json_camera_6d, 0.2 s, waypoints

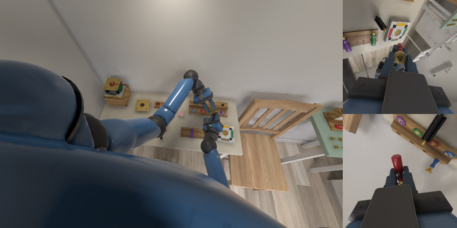R 258 10 809, 36 -66 67, -73 25 64, 18. L 230 -28 792, 58 72 38, 78 -37 -51, 29. Base. Camera 1644, 0 -47 -88
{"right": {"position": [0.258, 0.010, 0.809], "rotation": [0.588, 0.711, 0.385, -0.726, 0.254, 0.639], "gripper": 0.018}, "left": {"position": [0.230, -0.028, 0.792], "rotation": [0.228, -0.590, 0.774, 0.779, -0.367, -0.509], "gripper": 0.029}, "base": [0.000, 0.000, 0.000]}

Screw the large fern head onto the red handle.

{"right": {"position": [0.257, 0.007, 0.809], "rotation": [0.588, 0.711, 0.385, -0.725, 0.253, 0.640], "gripper": 0.000}, "left": {"position": [0.228, -0.027, 0.794], "rotation": [0.584, -0.693, 0.423, 0.548, -0.048, -0.835], "gripper": 0.025}, "base": [0.000, 0.000, 0.000]}
